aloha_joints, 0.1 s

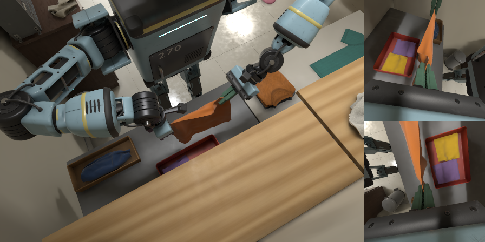R joints 128 55 -110 131 107 -73 -17, 331 -192 325, -3 17 -98, 100 -2 -3, 2. L joints 145 28 -147 130 37 14 60, 333 29 319, -3 -76 -64, -100 1 4, 2. Torso joints 499. Base. Camera 610 -234 1045, -35 13 -93, 47 88 -6
[2.535, 0.483, -2.564, 2.265, 0.647, 0.238, 1.052, 0.02, 2.234, 0.963, -1.916, 2.285, 1.869, -1.277, -0.304, 0.02, 0.499, 0.000, 0.000, 0.000]

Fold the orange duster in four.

[2.535, 0.482, -2.564, 2.264, 0.646, 0.239, 1.053, 0.03, 2.234, 0.963, -1.916, 2.285, 1.870, -1.278, -0.304, 0.03, 0.499, 0.000, 0.000, 0.000]
